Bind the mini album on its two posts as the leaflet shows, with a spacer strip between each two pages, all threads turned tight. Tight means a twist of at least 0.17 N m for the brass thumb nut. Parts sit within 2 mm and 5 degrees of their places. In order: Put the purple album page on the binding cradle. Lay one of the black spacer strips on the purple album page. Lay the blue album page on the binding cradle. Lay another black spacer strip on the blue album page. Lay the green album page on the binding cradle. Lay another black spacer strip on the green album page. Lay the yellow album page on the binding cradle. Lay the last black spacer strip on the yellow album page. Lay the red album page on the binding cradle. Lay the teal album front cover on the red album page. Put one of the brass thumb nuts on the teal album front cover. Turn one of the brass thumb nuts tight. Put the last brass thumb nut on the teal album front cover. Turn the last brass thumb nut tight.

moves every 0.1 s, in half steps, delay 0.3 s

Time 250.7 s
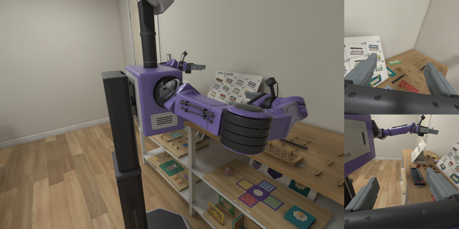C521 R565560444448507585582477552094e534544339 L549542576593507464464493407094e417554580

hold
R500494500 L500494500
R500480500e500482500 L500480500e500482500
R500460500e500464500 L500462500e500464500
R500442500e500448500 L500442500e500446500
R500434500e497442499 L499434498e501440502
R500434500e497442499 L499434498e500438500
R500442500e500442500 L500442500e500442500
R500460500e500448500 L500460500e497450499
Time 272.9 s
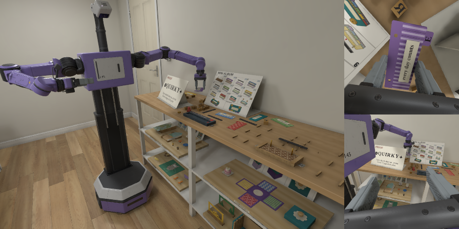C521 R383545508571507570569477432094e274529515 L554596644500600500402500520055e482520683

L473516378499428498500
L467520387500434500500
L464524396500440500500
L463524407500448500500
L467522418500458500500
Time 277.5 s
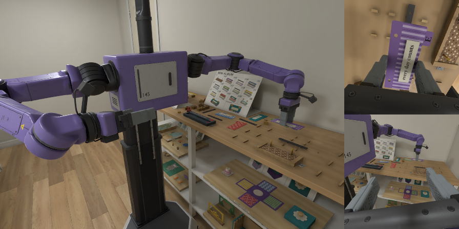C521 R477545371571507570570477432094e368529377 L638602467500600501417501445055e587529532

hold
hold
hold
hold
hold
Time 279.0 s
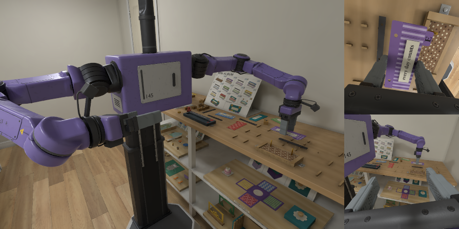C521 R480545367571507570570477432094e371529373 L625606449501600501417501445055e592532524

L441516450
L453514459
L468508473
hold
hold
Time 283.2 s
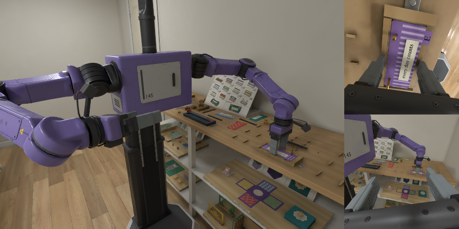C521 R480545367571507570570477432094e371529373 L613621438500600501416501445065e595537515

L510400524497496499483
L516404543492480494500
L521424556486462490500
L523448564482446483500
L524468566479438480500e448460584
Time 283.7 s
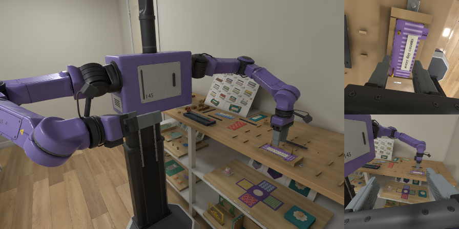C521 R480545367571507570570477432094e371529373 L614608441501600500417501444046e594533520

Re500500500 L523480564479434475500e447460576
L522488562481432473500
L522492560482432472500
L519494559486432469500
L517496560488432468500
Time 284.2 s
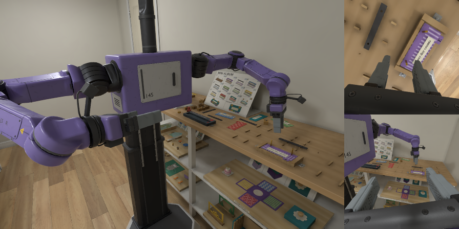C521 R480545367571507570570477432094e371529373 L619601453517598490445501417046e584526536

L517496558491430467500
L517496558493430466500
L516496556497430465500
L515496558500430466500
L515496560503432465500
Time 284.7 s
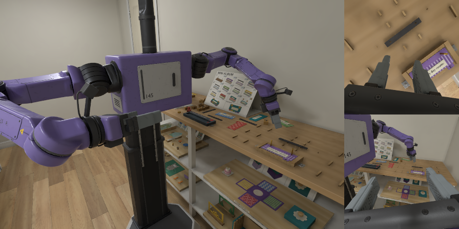C521 R480545367571507570570477432094e371529373 L622600464540592495487501401046e578522543

L514496563506432467500
L515496565510432467500
L514496563511434469500
L515496560512442473500
L510498543511458482500
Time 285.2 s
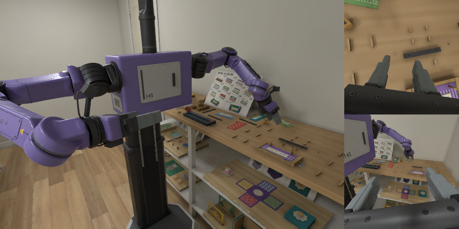C521 R480545367571507570570477432094e371529373 L625600476556581518531500405046e579523542

L506498525507476489500
L502500512
hold
hold
hold
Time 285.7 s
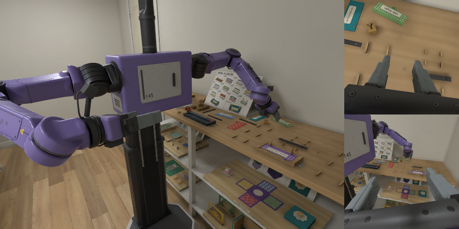C521 R480545367571507570570477432094e371529373 L627599483558572538555500416046e582525538

hold
B496500500
B487500500
B477500499
B468500499
B459500499
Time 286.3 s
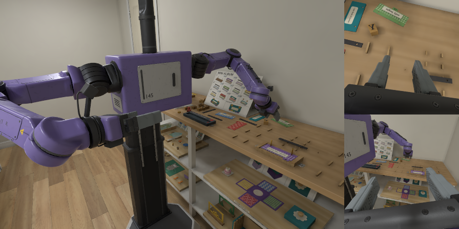C521 R479545368571507570570477432094e370529375 L626599485558572539555500417046e581525540

B451500499
B444500498
B438500497
B433500497
B429500497
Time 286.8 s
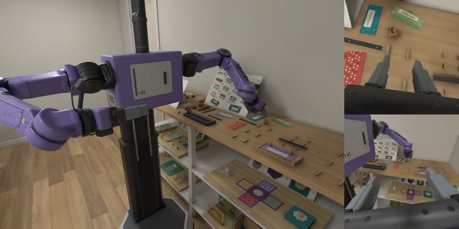C521 R466545386571507570570477432094e357529393 L614599502558572538555500416046e570525557

B426500498
B425500498
B425500498
B427500497
B430500497
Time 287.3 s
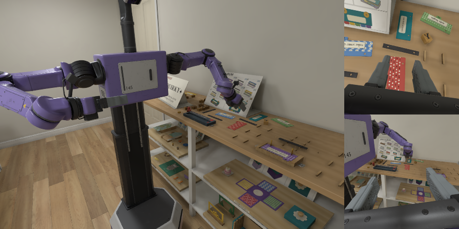C521 R445545416572507570569477431094e336529424 L594599531558572538554500416046e550525586

B434500497
B439500498
B445500498
B453500499
B461500499
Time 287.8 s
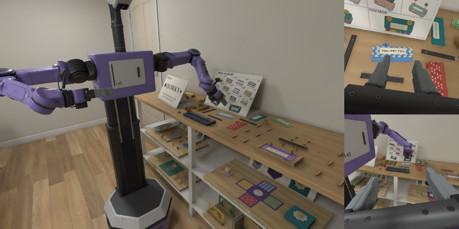C521 R425545446572507569568477431094e316529454 L574599559559572537554500416046e531525614

B470500499
B479500499
B489500500
hold
hold
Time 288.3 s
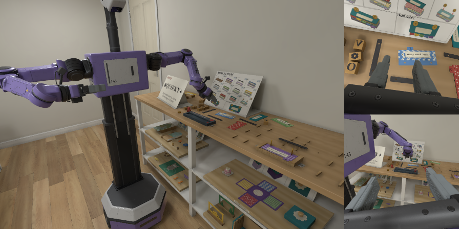C521 R414545461573507568568477430094e306529470 L564599574559572537553500415046e521525629

hold
hold
hold
hold
hold
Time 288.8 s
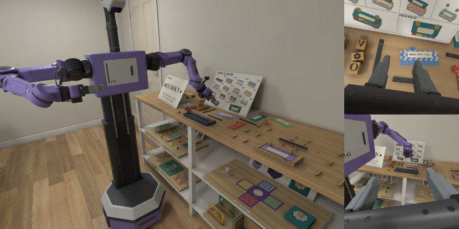C521 R414545461572507569568477430094e305529470 L564599574559572537553500415046e521525630

hold
L492510515
L482518535
L472532556500498500500
L467540567500496500500
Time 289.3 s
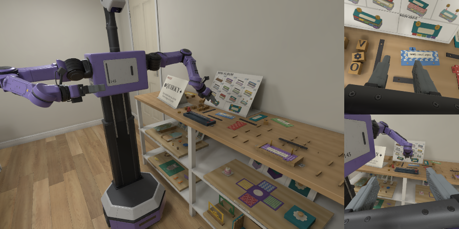C521 R414545461572507569568477430094e305529470 L564599574559572537553500415046e521525630

L465548568
L470552562500496500500
L476554548
L481550533
L490536520
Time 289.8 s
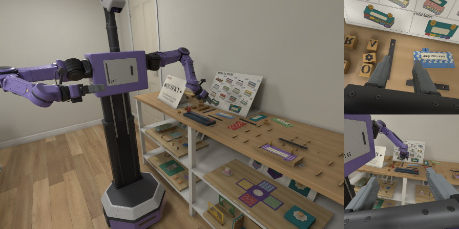C521 R414545461572507569568477430094e305529470 L558607586558572538555500416046e516522635

hold
hold
L498504501
hold
hold
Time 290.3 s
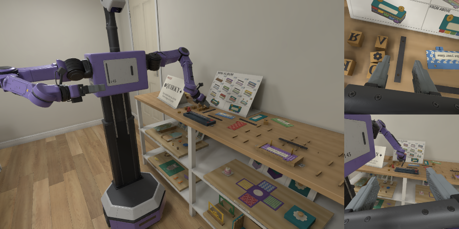C521 R414545461572507569568477430094e305529470 L556613590558572538555500417046e516522635

L516510511500500500480
L535522522
L553532533
L559538538
L554542535e510504491
L543542528
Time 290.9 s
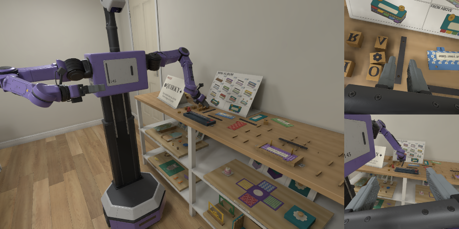C521 R414545461572507569568477430094e305529470 L559615592558572539555500417026e516523635

L530538520
L516532511
L508520506
hold
hold
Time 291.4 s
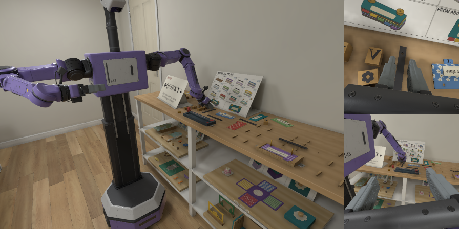C521 R414545461572507569568477430094e305529470 L568623597558572539555500417026e518524633

hold
hold
L500504500500500500474
hold
hold
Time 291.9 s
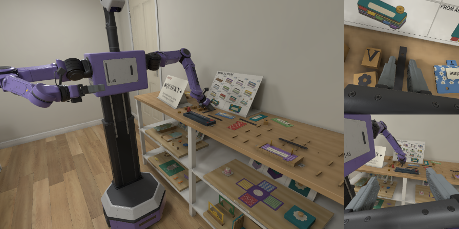C521 R414545461572507569568477430094e305529470 L568624598558572538555500417026e518525632

hold
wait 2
L501488502
L501468502
L502436499
L501408496
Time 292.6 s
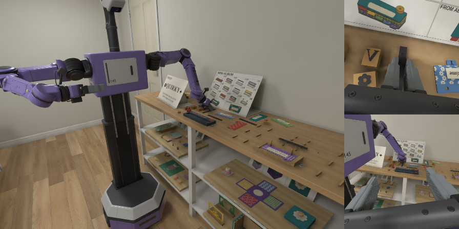C521 R414545461572507569568477430094e305529470 L568624598558572539555500417015e518525632

L503388478500502500500
L509382457500504500500e471476522
L517402423500516500500e496490501
L524428393500526500500e521506481
L527460371502538499500e541518465
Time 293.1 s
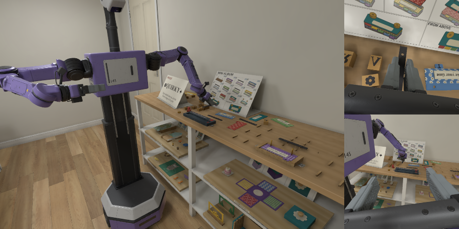C521 R414545462572507569568477430094e305529470 L569608595558572538555500416015e512520638

L530480360500544500500
L529492356500550500500
L528496354500552500500
L528498354500556500500
L528500354499558498500
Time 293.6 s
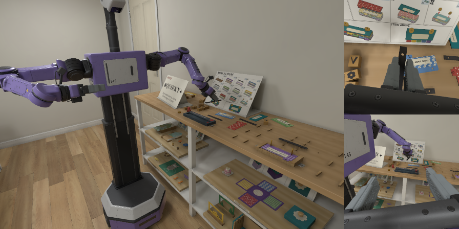C521 R414545461572507569568477430094e305529470 L574599573565572525535500406015e518523633

L528500354497560499500
L526500355497560499500
L526500355498562501500
L526500355498562501500
L526500355498562501500
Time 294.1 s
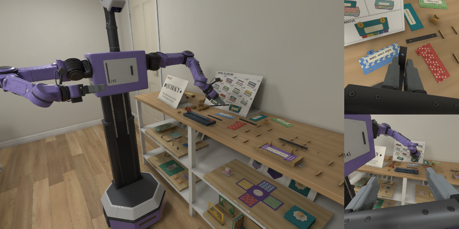C521 R414545461572507569568477430094e305529470 L579599546570572500499500400015e526529623

L524500355497562499500
L525500357497562499500e524528438
L525498357497560499500
L525500357498560501500
L525498357498558501500
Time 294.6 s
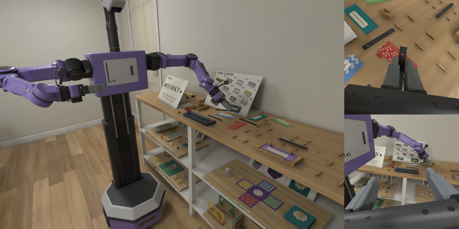C521 R414545461572507569568477430094e305529470 L584599519564572473461500408015e532534611

L524498360497554499500
L523498364497548499500
L520498374497542499500
L520498386497536499500e505524406
L518498400497530499500
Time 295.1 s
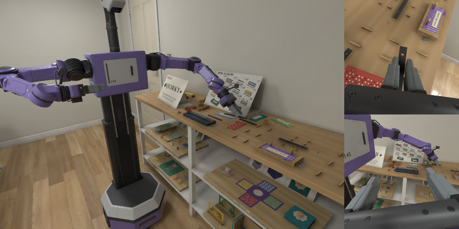C521 R414545461572507569568477430094e305529470 L588599492550572452431500428015e536539596

L515498417497524499500
L510500442499516498500
L506498468500510500500
L502498487500504500500
L501498497
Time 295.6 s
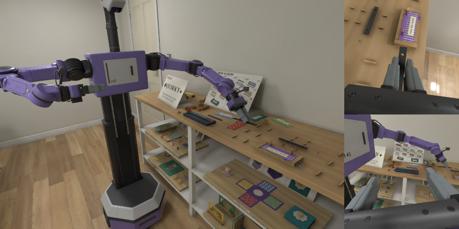C521 R414545461572507569568477430094e305529470 L591599473540572442418500443015e536542580

hold
hold
hold
hold
B504500500
B514500501
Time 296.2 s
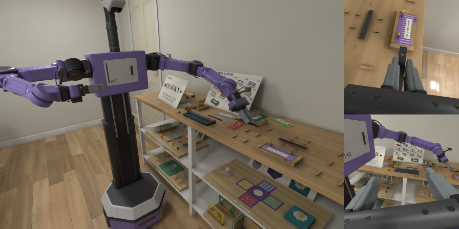C521 R414545461572507569568477430094e305529470 L592599472539572442417500445015e536542578

B529500501
B543500502
B554500503
B561500504
B562500503
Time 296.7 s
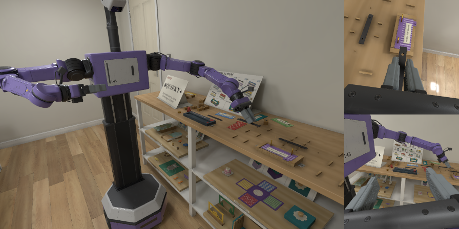C521 R419545454572507569568477431094e311529462 L597598465539571441417500444015e541542570

B558500503
B550500503
B538500502
B522500501
hold
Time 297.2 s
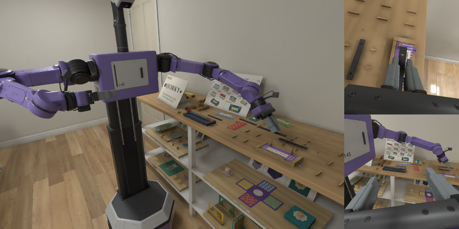C521 R437545428572507570569477431094e328529436 L615600441539572442418500443015e557542547

hold
hold
hold
hold
hold
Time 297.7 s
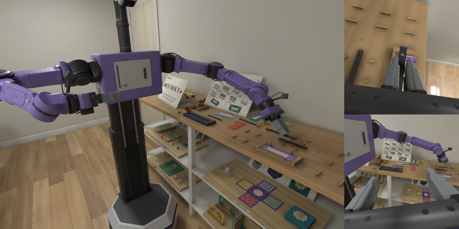C521 R440545425571507570569477432094e331529431 L618599438540571442418500443015e560542543

hold
hold
L495516497
L494538489500502500500
L492556484
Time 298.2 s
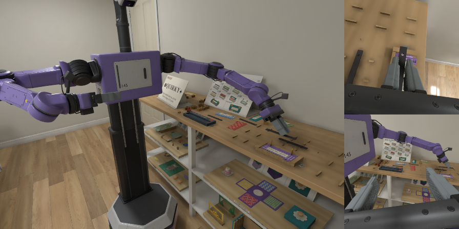C521 R440545424571507570569477431094e331529431 L618599437539572442418500443015e560542543

L492556484
L494542489500502500500
hold
hold
hold
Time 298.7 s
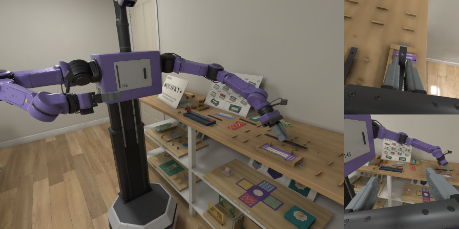C521 R440545424571507570569477431094e331529431 L617607435539572442417500444015e559545539

hold
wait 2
L504500501
L509500501
L513502500
L513502502
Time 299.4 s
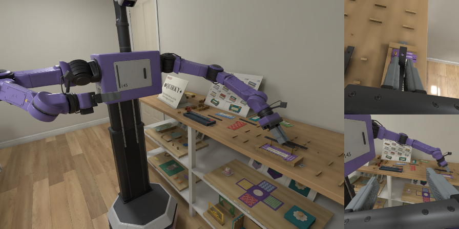C521 R440545424571507570569477431094e331529431 L617608435538572442417500445015e559546539

L513502502
L513504502
L513504502
L513506500
L511508501
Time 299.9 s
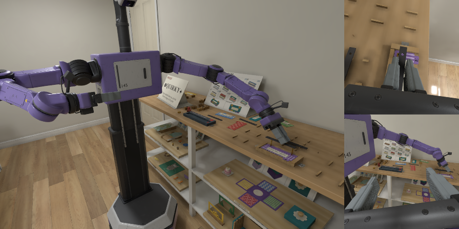C521 R440545424571507570569477431094e331529431 L619609435538572442417500445015e559546537

L507512502
L503514501
L503514501
L500514500
L500514500
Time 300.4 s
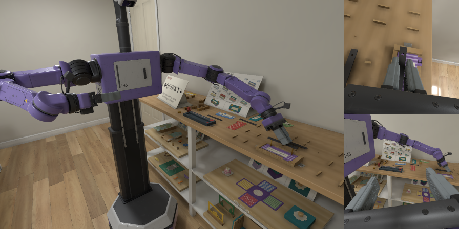C521 R440545424571507570569477431094e331529431 L621610435538572442417500445015e558547536

L500514500
L500516500
L500516500
L500516500
L500516500
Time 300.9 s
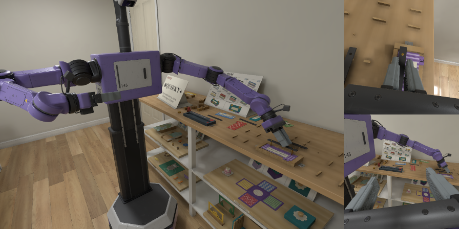C521 R440545424571507570569477431094e331529431 L621613435538572442417500445015e558548535

L500514500
L500514500
L500514500
L500516500
L500514500
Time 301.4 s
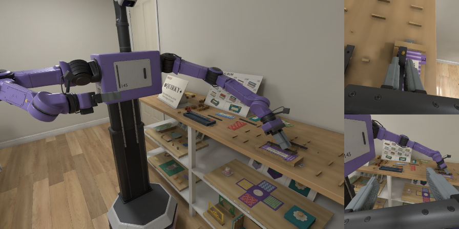C521 R440545424571507570569477431094e331529431 L621616435538572442417500445015e557550534

L500512500
hold
hold
hold
L498500501500500500510
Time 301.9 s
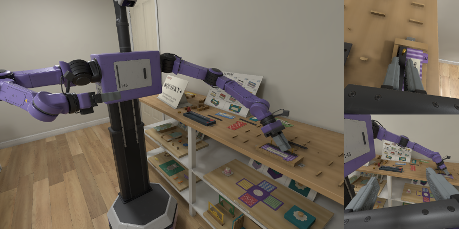C521 R440545424571507570569477431094e331529431 L621619435538572442417500445015e557551533

L498500501500500500506
L506498506
L503478510
L499456517500498500540
L493440542503488501540
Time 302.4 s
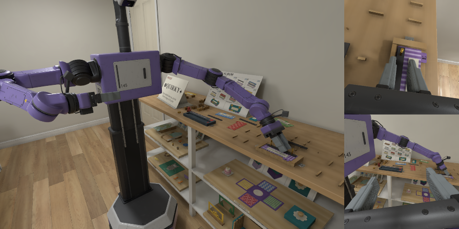C521 R440545424571507570569477431094e331529431 L621619435538572442417500445021e557551533

L484436566505476503540
L479452595509458508525
L476470613509442510500e509472585
L477486621510430511500
L477494621511424513500
